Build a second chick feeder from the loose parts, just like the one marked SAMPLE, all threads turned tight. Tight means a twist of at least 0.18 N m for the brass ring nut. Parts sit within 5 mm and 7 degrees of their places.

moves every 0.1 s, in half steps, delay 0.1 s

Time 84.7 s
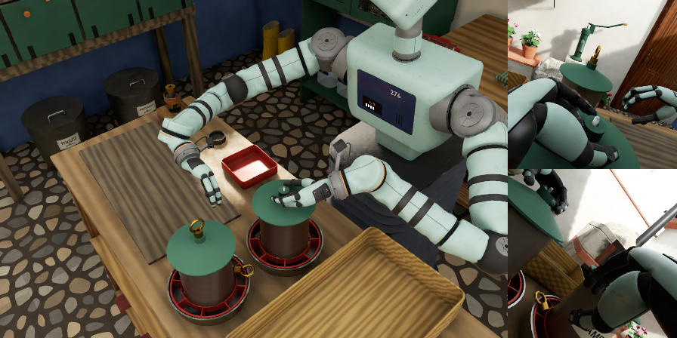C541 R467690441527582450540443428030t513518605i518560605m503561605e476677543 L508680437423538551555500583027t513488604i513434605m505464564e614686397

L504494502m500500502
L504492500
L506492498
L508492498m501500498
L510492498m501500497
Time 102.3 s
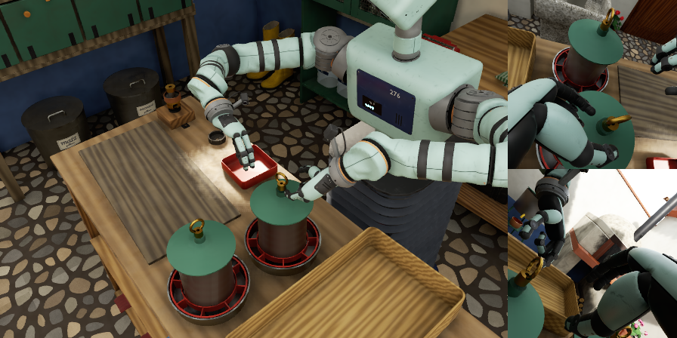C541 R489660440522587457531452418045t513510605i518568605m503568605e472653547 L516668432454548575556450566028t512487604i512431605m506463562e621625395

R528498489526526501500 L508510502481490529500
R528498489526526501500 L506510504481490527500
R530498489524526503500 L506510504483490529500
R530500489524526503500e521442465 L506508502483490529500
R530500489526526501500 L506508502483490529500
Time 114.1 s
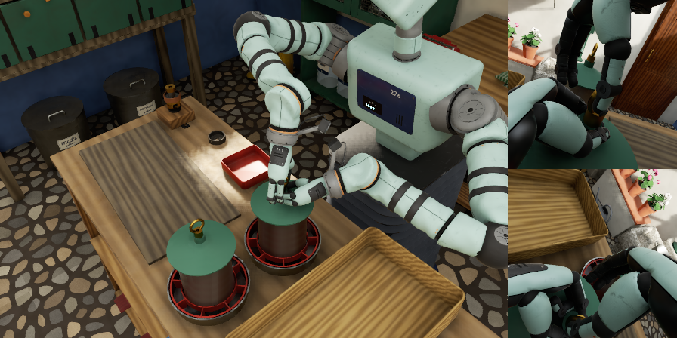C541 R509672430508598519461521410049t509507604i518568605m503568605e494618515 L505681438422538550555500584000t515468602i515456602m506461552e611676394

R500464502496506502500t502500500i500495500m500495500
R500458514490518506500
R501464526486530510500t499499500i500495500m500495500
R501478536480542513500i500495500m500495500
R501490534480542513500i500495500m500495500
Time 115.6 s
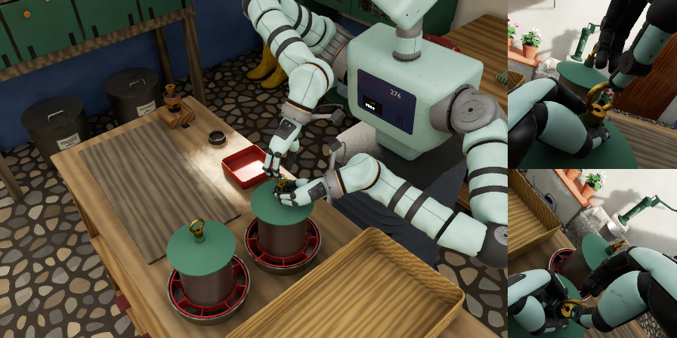C541 R509663436499600500429499430023t513521604i518557605m503557605e500604522 L505681438422538550555500584000t515468602i515456602m506461552e611676394

R500526502500506500500i500502500
R500528502t500501500i500499500m500499500
R500524502t500507499i500495499m500497499
R500514502t500503500i500498500m500498500
Rt500506499i500497499m500498499
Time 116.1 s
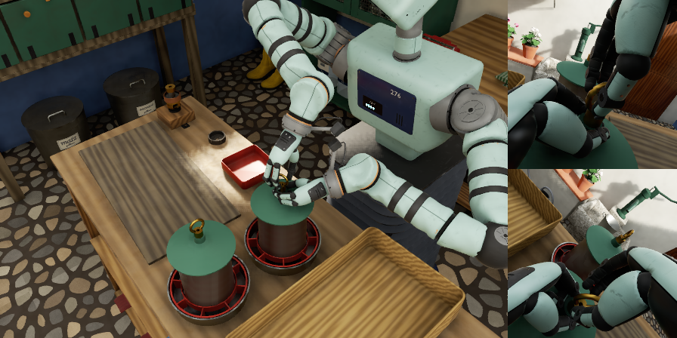C541 R509670436500600500425500434020t513523604i518556605m503556605e500606519 L505681438422538550555500584000t515468602i515456602m506461552e611676394

Rt501510497i500494498m500496499
Rt500501500i500499500m500498500
Rt500501501i500498501m500496501
Rt499494502m500497501
Ri500497501m500496501
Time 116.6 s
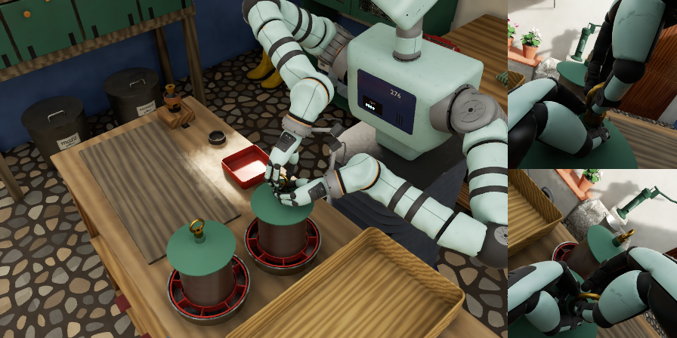C541 R509671436500600500425500434013t513527604i518553605m503553605e500606519 L505681438422538550555500584000t515468602i515456602m506461552e611676394

Ri500495500m500495500
Ri500495500m500494500
Ri500494500m500494500
Ri500495500m500494500
Ri500494500m500499500
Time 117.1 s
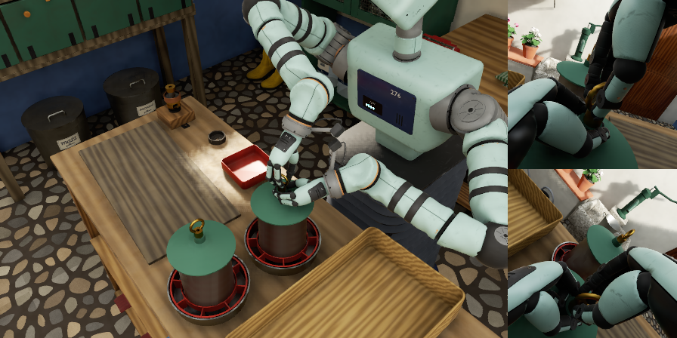C541 R509671436500600500425500434010t512524605i518547606m503546606e500606519 L505681438422538550555500584000t515468602i515456602m506461552e611676394

R502498504t501507498i500497498m500497498
Rt501513497i499495497m501496497
Rt502519494i499492495m501493496
Rt502517494i499492496m501492496
Rt502513495
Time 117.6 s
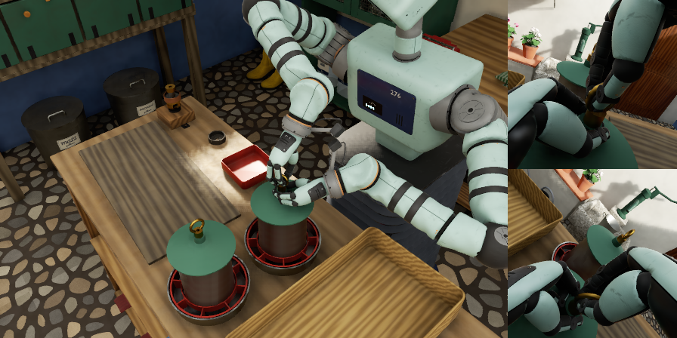C541 R509671436500600500425500434000t512534602i517541603m504546606e500606519 L505681438422538550555500584000t515468602i515456602m506461552e611676394

R502498502500504500500i499492497m500492496
R502498502500524500500t503510496
R502498502500544498500m500491496
R500498502500554498500i500491496
R500498502502558500500
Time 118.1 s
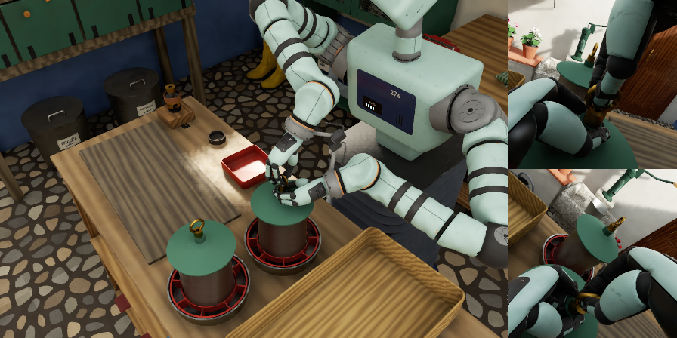C541 R508671435501600500412500452000t510536602i516541604m504545606e504604516 L505681438422538550555500584000t515468602i515456602m506461552e611676394

R500498502502560500500t504511496
R502496502500560500500 L500502502
R502496502500554500500
R500498502500548500500m500490495 L500500502
R500498502500544500500
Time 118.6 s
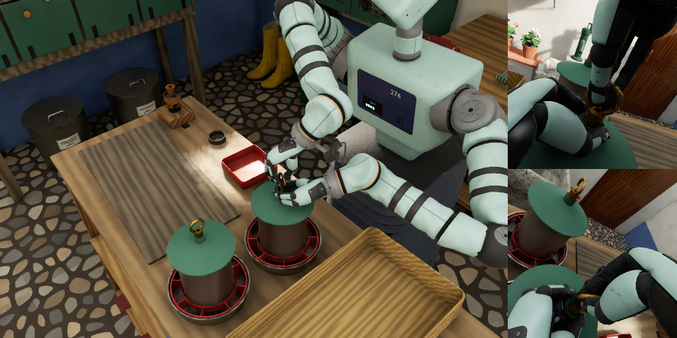C541 R508671435500600500400500503000t510535602i518540604m504545606e519602506 L505681438422538550555500584000t515468602i515456602m506461552e611676394

R502498502500538500500
R502498502500532500500
R502498502500526498500
R502498502500514498500
hold
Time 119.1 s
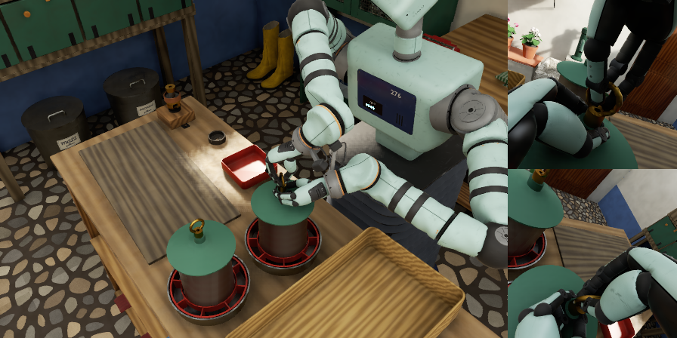C541 R507671436500600500405500531000t509535602i517539603m505546607e526605500 L506681438422538551555500584000t515468602i515456602m506461552e611676394

hold
R502498502500492498500t503506498i500496498m499494497
R502498502500482498500t500499500i500499500m500499500
R504498502500478498500i500501500m500501500
R504498502500478498500t500498500i500501500m501502500 Lt501472484i504521488
